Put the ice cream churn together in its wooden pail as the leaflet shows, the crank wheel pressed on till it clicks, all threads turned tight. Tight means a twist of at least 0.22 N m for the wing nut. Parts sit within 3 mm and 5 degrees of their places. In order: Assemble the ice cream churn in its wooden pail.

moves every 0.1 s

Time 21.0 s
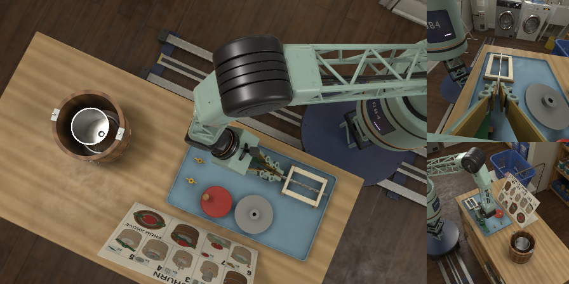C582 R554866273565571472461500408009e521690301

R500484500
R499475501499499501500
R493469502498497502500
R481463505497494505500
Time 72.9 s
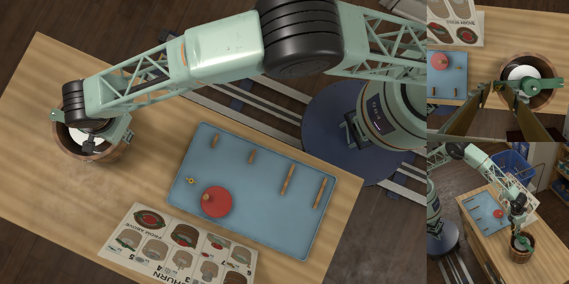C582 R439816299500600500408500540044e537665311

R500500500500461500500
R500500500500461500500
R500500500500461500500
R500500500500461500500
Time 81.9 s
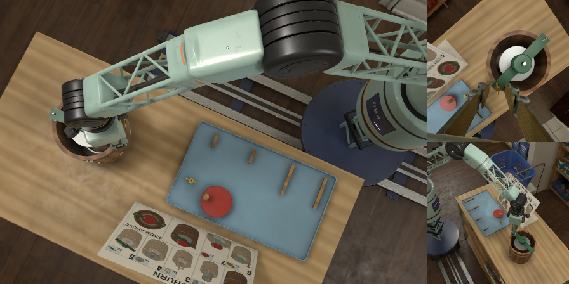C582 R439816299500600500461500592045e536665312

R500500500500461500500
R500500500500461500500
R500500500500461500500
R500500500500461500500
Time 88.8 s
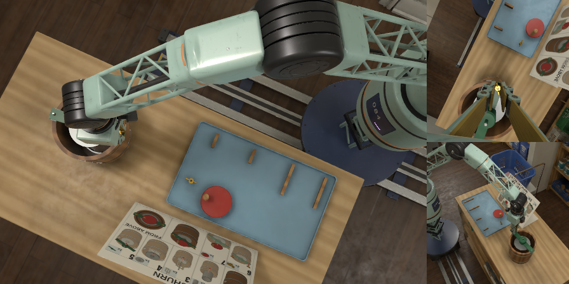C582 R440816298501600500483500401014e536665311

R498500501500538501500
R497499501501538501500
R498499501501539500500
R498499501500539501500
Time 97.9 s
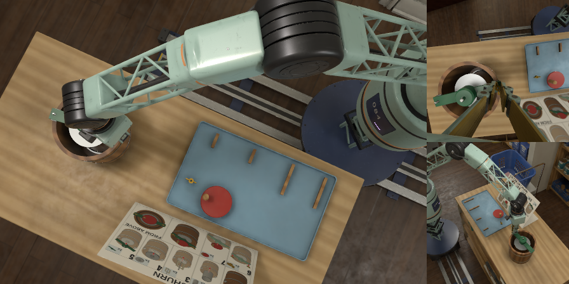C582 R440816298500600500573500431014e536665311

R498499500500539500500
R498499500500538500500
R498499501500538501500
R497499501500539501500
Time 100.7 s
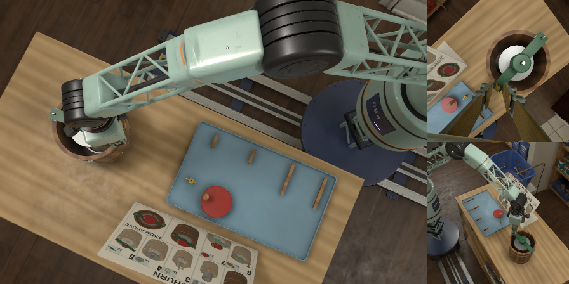C582 R439816299500600500471500596037e536665312

R500500500
hold
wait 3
R500500500500483500500
R500500500500466500500
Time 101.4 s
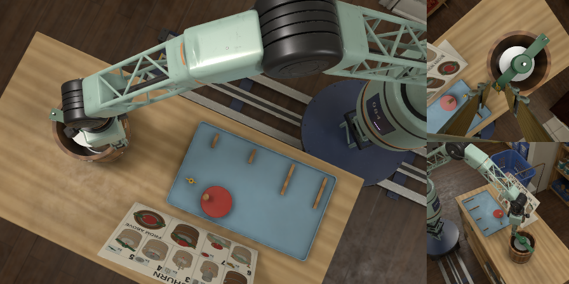C582 R439816299500600500461500592045e536665312

R500500500500460501500
R500500500500460501500
R500500500500461500500
R500500500500461500500
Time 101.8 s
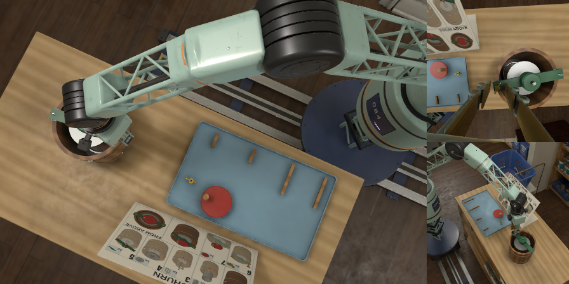C582 R439816299500600500415500553045e537665311

R500500500500460500500
R500499500500460500500
R500500500500461500500
R500500500500461500500
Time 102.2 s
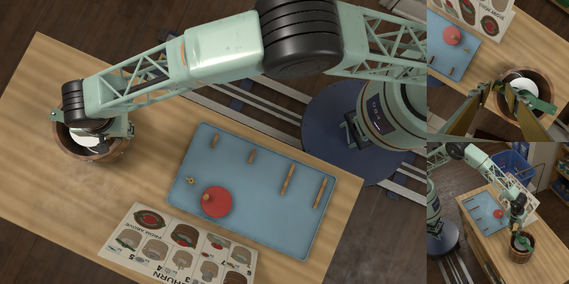C582 R439816299500600500400500493045e537665311

R500500500500461500500
R500501500500461500500
R500500500500461500500
R500500500500461500500
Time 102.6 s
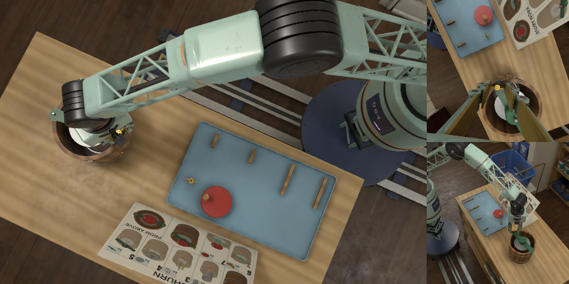C582 R439816299500600500422500437045e536665311

R500500500500461500500
R500500500500460500500
R500500500500460500500
R500500500500461500500
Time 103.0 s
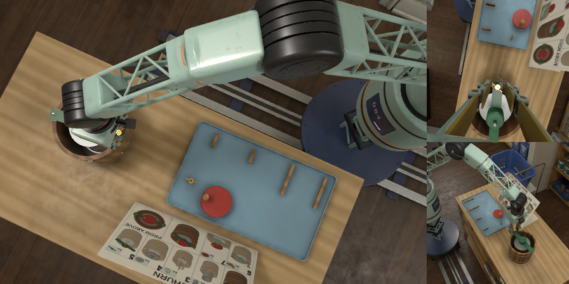C582 R439816299500600500473500404045e536665311

R500500500500464500500
R500500500500476500500
R500500500500488500460
R500500500500495500460
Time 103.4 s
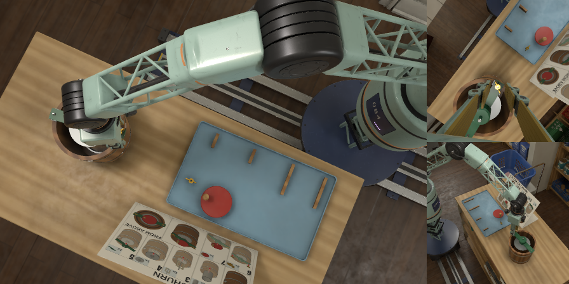C582 R439816299500600500512500401044e536665311

R500499500500499500460
R500500500500500500466
hold
R500500500
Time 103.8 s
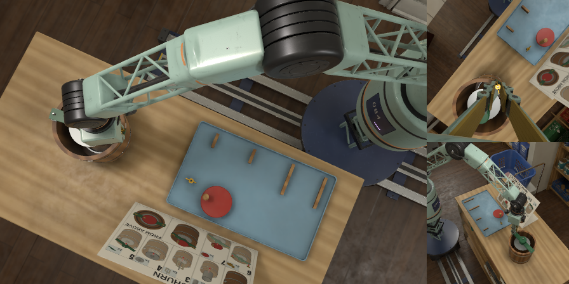C582 R439816299500600500513500401015e536665311

hold
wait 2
R500500500500518500500
R500500500500535500500
R500500500500540500500
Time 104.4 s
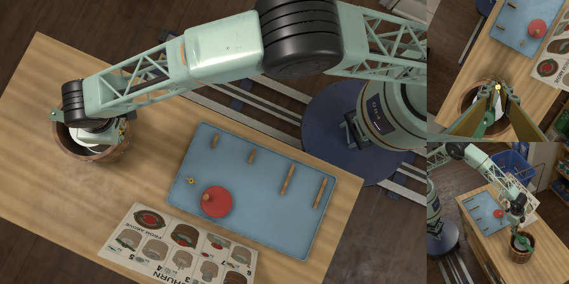C582 R439816299500600500487500401014e536665311

R500500500500540500500
R500500499500540500500
R500500499500540500500
R500500499500531500500
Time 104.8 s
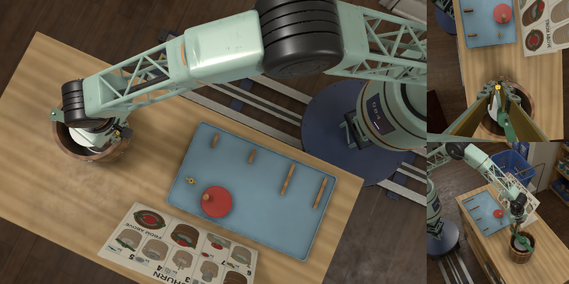C582 R439816299500600500432500427014e536665311

R500500499500518500500
R500500499500509500500
hold
hold
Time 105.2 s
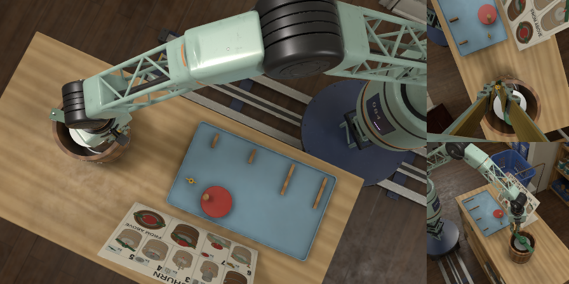C582 R439816299500600500421500439014e537665311

R500500500500501500530
hold
hold
hold
hold
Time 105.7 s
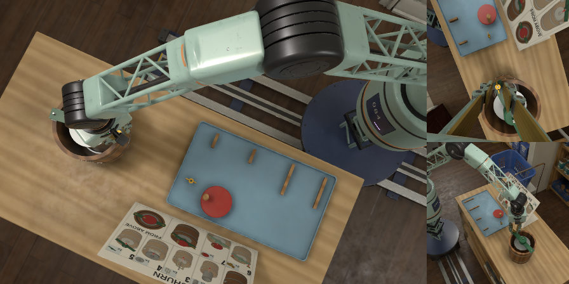C582 R439816299500600500421500439039e537665311

hold
hold
hold
R500493500
R500484500500500500496
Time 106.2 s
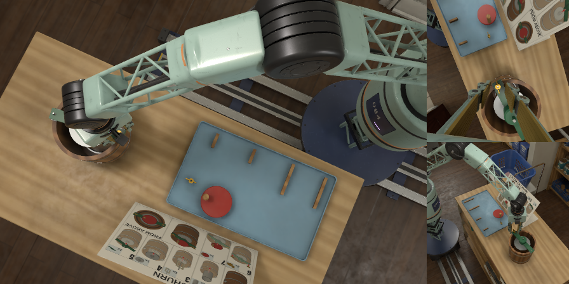C582 R439815299500600500421500439045e537664311

R502474499500499500500
R505472497500498499500
R515477491500496499500
R525487485500495500500
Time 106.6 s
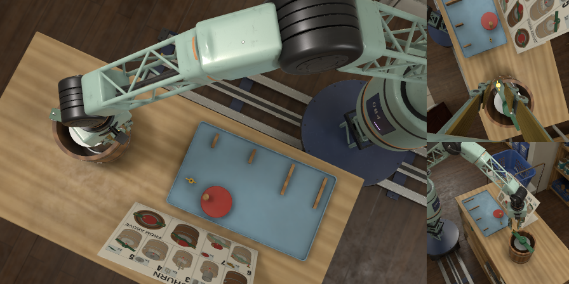C582 R442804297500600500423500437041e543658311

R534502479500494500500
R539514476500492499500
R539524476500491499500
R538528478500491499500
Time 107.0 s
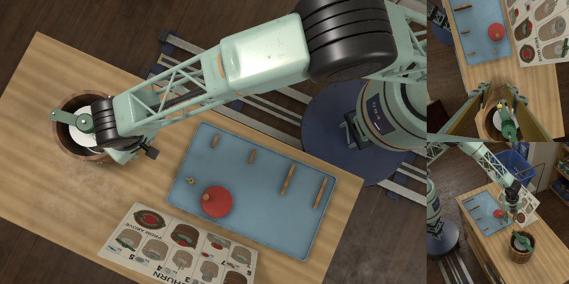C582 R458809286499600500430499428041e550651305

R536531479500490499500
R534534479499490498500
R532536481499490498500
R530538482499490499500
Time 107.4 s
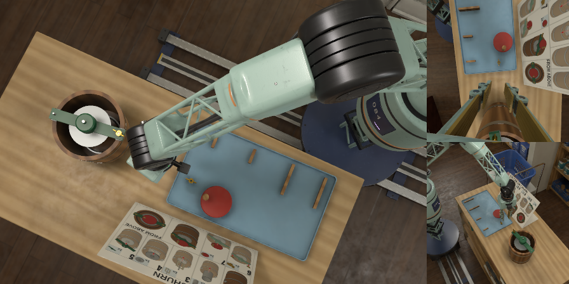C582 R473824277499600500442500418041e551652298

R529541483500491499500
R526542485500492499500
R521542488499492500500
R518539491499493500500
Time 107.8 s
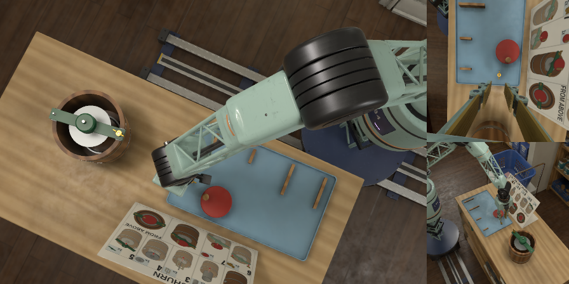C582 R484842270500600501454501411041e547659290

R512534493499495500500
R507529495499496500500
R503521499499497500500
R502514500
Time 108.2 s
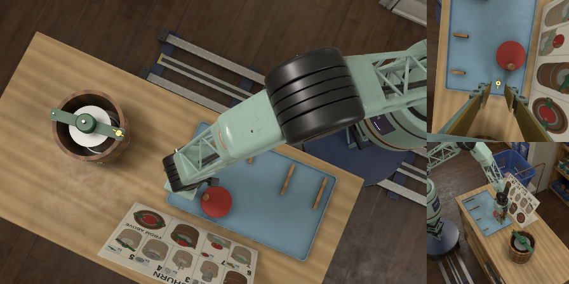C582 R488855268500600500460500408041e541667286

R501507500500499500500
hold
hold
hold
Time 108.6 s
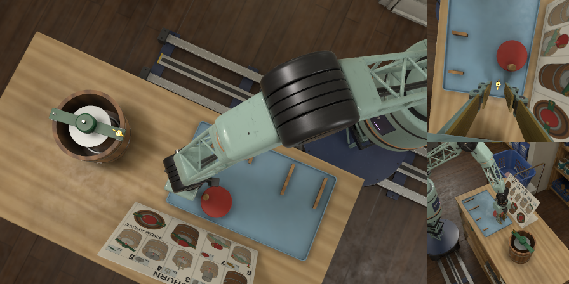C582 R488857268500600500461500408041e540668286

hold
hold
hold
R500510499
R501520499
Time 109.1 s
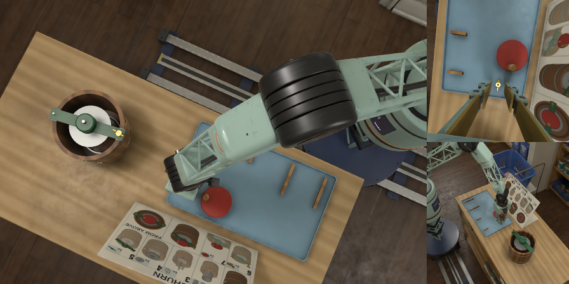C582 R488860268500600500461500408041e539669285

R500523499
R500517500
R500510500
R500505499
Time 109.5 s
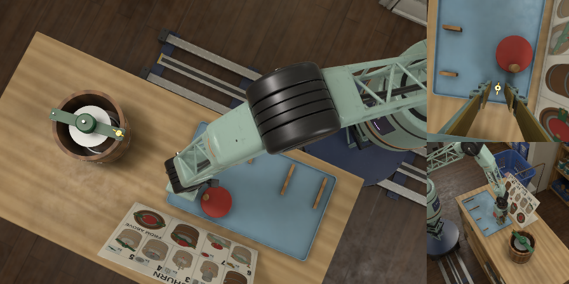C582 R488867268500600500461500408041e535675284

hold
hold
hold
R500500501500500500460
hold
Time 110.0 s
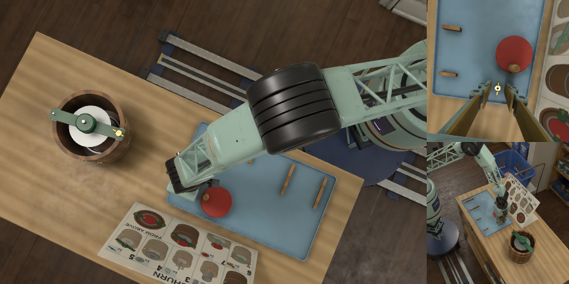C582 R488867268500600500461500408041e535675284

R500500500
hold
hold
hold
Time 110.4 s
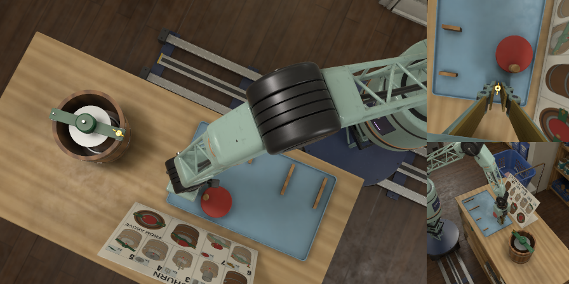C582 R488867268500600500461500408015e535675284

hold
hold
R500493500
R500484500
R500474500500498500500
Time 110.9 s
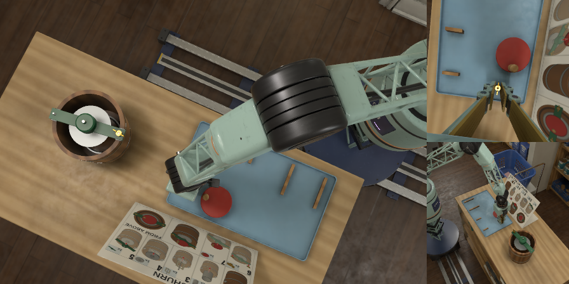C582 R488862268499600500461500408015e537672284

R499466501500494499500
R495454502500487499500
R490445504500481499500
R484444508500478499500
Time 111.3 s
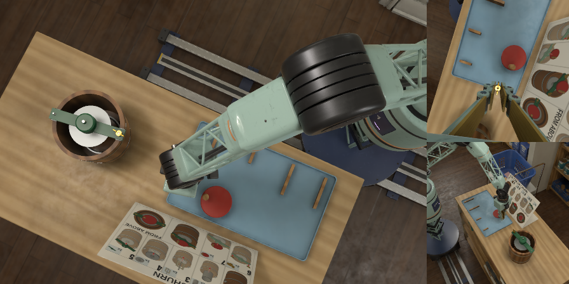C582 R485841269499600500483499401015e547659289

R476447511500477499500
R470450513501475499500
R465454515501474499500
R460459518501474499500
